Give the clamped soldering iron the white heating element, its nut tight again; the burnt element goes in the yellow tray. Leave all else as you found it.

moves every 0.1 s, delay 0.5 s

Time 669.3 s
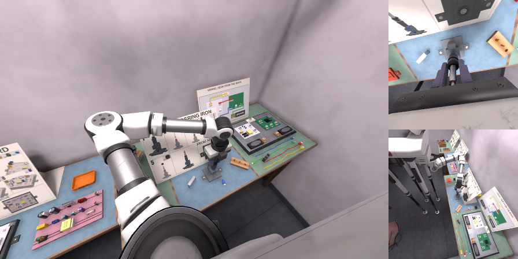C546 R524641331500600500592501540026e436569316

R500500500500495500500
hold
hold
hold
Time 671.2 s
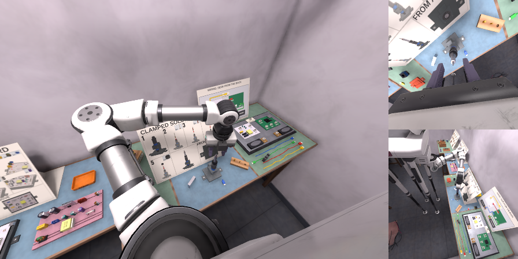C546 R523621331499600500600501503046e435560314

R500500500
hold
hold
hold
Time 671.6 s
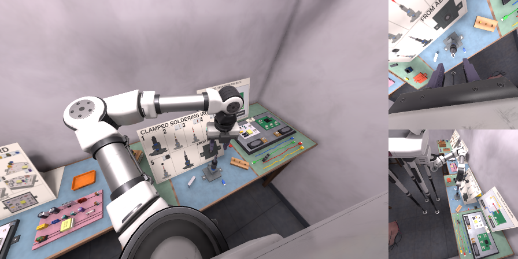C546 R523612331499600500600501503046e436554312

hold
R500501501
hold
hold
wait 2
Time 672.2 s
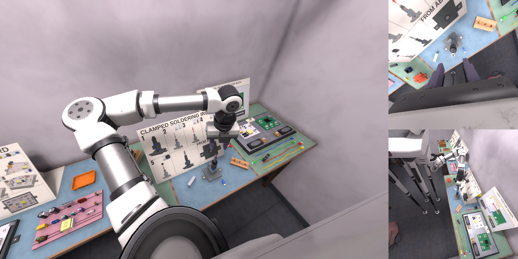C546 R523612331500600500600500503046e435555312

hold
hold
hold
hold
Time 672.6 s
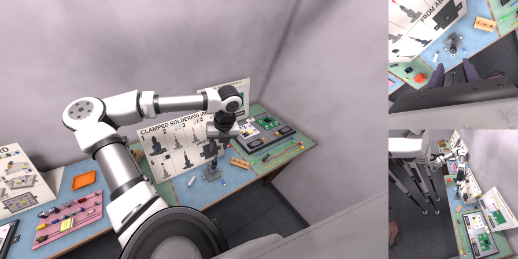C546 R523612331500600500600500503046e435555312

hold
hold
hold
hold
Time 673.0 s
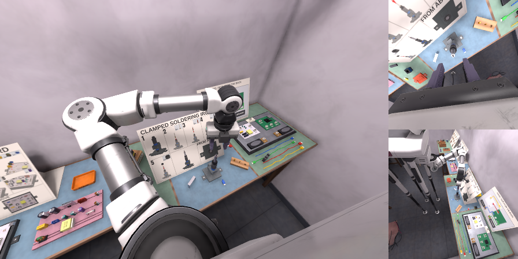C546 R523612331500600500600500503046e435555312

hold
hold
hold
hold
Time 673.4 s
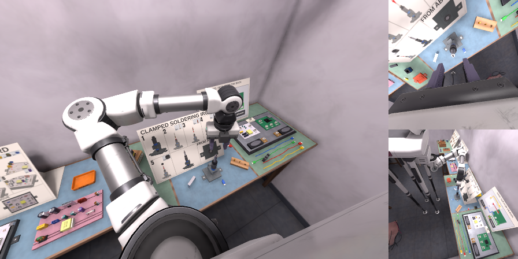C546 R523612331500600500600500503046e435555312

done
